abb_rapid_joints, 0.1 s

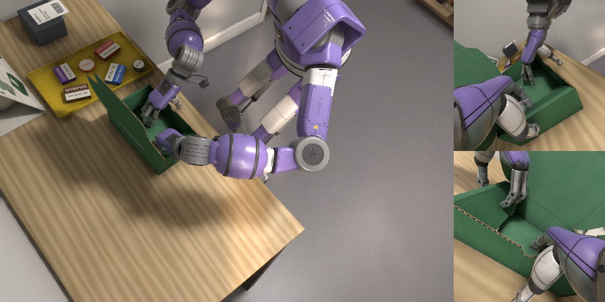R joints 63 17 -63 111 11 -89 55, 450 38 18, -2 0 -100, 97 23 -2, 96, tips 16 -12 123, 21 104 125, 4 107 125, -12 107 122. L joints 66 53 -43 96 92 -66 -50, 490 194 58, 1 -5 -100, -27 96 -6, 33, tips 15 -25 124, 21 -72 125, 4 -74 125, -12 -70 122. Torso joints 407. Base. Camera 758 766 1201, -32 -39 -87, -88 45 13
T_ROB_R: MoveAbsJ [62.6,17.3,-63.4,111.3,10.5,-88.7,54.7], vmax, fine, tool0;
T_ROB_R: g_MoveTo 96.0;
T_ROB_R: Set_thumb [15.5,-11.8,123.1];
T_ROB_R: Set_index [20.6,104.5,124.6];
T_ROB_R: Set_middle [4.1,106.7,125.3];
T_ROB_R: Set_ring [-12.3,106.7,121.9];
T_ROB_L: MoveAbsJ [66.1,53.0,-43.3,95.9,91.9,-66.1,-50.2], vmax, fine, tool0;
T_ROB_L: g_MoveTo 33.3;
T_ROB_L: Set_thumb [15.3,-24.6,123.8];
T_ROB_L: Set_index [20.5,-72.0,125.1];
T_ROB_L: Set_middle [3.6,-73.8,125.1];
T_ROB_L: Set_ring [-12.5,-69.9,121.8];
Set_torso [406.8];
Set_base [0.0,0.0,0.0];

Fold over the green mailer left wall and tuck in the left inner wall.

T_ROB_R: MoveAbsJ [62.7,16.9,-63.1,109.6,12.8,-88.7,53.9], vmax, fine, tool0;
T_ROB_R: Set_thumb [15.2,-11.6,123.3];
T_ROB_R: Set_index [20.6,106.3,124.4];
T_ROB_R: Set_middle [5.2,100.6,127.8];
T_ROB_R: Set_ring [-12.2,106.7,121.9];
T_ROB_L: MoveAbsJ [67.1,52.4,-44.9,95.6,88.9,-67.3,-48.6], vmax, fine, tool0;
T_ROB_L: g_MoveTo 27.0;
T_ROB_L: Set_thumb [15.3,-28.5,123.7];
T_ROB_L: Set_index [20.5,-69.9,125.2];
T_ROB_L: Set_middle [3.6,-70.8,125.1];
T_ROB_L: Set_ring [-12.5,-68.3,121.8];
Set_base [-0.1,0.1,0.0];
